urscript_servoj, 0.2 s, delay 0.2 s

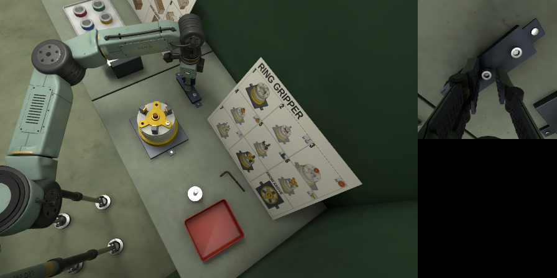R joints -67 98 83 82 -97 -98 18, 748 254 40, 0 0 -100, -55 -83 0, 21. Torso joints 612. Base. Camera 537 -190 760, 24 27 -93, 90 -42 11
servoj([-1.1725, 1.7038, 1.4506, 1.4234, -1.6890, -1.7105, 0.3159])
rq_move(211)
set_torso([0.612])
set_base([0.000, 0.000, 0.0000])

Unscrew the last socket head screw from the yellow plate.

servoj([-1.1669, 1.7305, 1.4180, 1.4100, -1.7092, -1.7475, 0.3154])
